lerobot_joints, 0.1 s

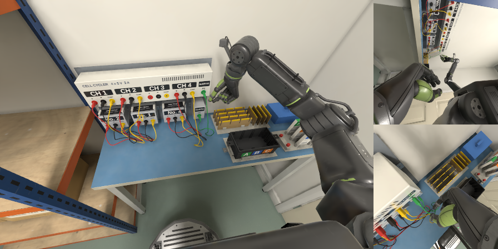R joints 71 40 -54 92 68 -103 120, 545 -191 236, 5 62 -79, 30 -76 -58, 3, tips 14 34 124, 16 61 126, 6 43 73, -10 39 63, -21 39 57. L joints -45 13 12 76 145 -105 -17, 71 212 48, -6 -75 66, -96 22 15, 10, tips 15 -34 125, 21 -59 126, 4 -59 126, -13 -60 122, -28 -62 109. Torso joints 445. Base. Head -9 49. Camera 98 -12 611, 65 -10 -75, -15 -99 0
{"right_j1.pos": 71.4, "right_j2.pos": 39.9, "right_j3.pos": -53.7, "right_j4.pos": 92.0, "right_j5.pos": 67.9, "right_j6.pos": -103.3, "right_j7.pos": 120.1, "right_grip.pos": 3, "right_thumb_x.pos": 14.3, "right_thumb_y.pos": 33.9, "right_thumb_z.pos": 124.1, "right_index_x.pos": 16.0, "right_index_y.pos": 60.9, "right_index_z.pos": 125.5, "right_middle_x.pos": 6.4, "right_middle_y.pos": 43.1, "right_middle_z.pos": 72.8, "right_ring_x.pos": -9.6, "right_ring_y.pos": 39.0, "right_ring_z.pos": 63.4, "right_little_x.pos": -20.9, "right_little_y.pos": 38.6, "right_little_z.pos": 57.5, "left_j1.pos": -44.6, "left_j2.pos": 12.6, "left_j3.pos": 12.3, "left_j4.pos": 75.8, "left_j5.pos": 144.7, "left_j6.pos": -104.6, "left_j7.pos": -17.4, "left_grip.pos": 10, "left_thumb_x.pos": 15.1, "left_thumb_y.pos": -34.1, "left_thumb_z.pos": 124.6, "left_index_x.pos": 21.0, "left_index_y.pos": -58.9, "left_index_z.pos": 125.6, "left_middle_x.pos": 4.1, "left_middle_y.pos": -59.3, "left_middle_z.pos": 125.6, "left_ring_x.pos": -12.5, "left_ring_y.pos": -60.3, "left_ring_z.pos": 121.8, "left_little_x.pos": -27.6, "left_little_y.pos": -61.8, "left_little_z.pos": 109.4, "t1.pos": 444.6, "forward.pos": 0.0, "left.pos": 0.0, "turn_left.pos": 0.0, "pan.pos": -8.6, "tilt.pos": 48.6}

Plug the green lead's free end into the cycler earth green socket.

{"right_j1.pos": 75.2, "right_j2.pos": 39.0, "right_j3.pos": -62.1, "right_j4.pos": 99.3, "right_j5.pos": 59.2, "right_j6.pos": -104.1, "right_j7.pos": 110.3, "right_grip.pos": 3, "right_thumb_x.pos": 13.6, "right_thumb_y.pos": 34.5, "right_thumb_z.pos": 124.0, "right_index_x.pos": 15.9, "right_index_y.pos": 61.1, "right_index_z.pos": 125.5, "right_middle_x.pos": 6.3, "right_middle_y.pos": 43.2, "right_middle_z.pos": 73.1, "right_ring_x.pos": -9.7, "right_ring_y.pos": 39.2, "right_ring_z.pos": 64.6, "right_little_x.pos": -21.3, "right_little_y.pos": 38.4, "right_little_z.pos": 58.8, "left_j1.pos": -44.7, "left_j2.pos": 12.6, "left_j3.pos": 12.3, "left_j4.pos": 76.0, "left_j5.pos": 144.7, "left_j6.pos": -104.5, "left_j7.pos": -17.3, "left_grip.pos": 10, "left_thumb_x.pos": 15.2, "left_thumb_y.pos": -34.2, "left_thumb_z.pos": 124.6, "left_index_x.pos": 21.0, "left_index_y.pos": -58.9, "left_index_z.pos": 125.6, "left_middle_x.pos": 4.1, "left_middle_y.pos": -59.3, "left_middle_z.pos": 125.7, "left_ring_x.pos": -12.5, "left_ring_y.pos": -60.2, "left_ring_z.pos": 121.9, "left_little_x.pos": -27.5, "left_little_y.pos": -61.4, "left_little_z.pos": 109.4, "t1.pos": 443.7, "forward.pos": 0.3, "left.pos": 0.0, "turn_left.pos": 0.0, "pan.pos": -8.5, "tilt.pos": 48.6}
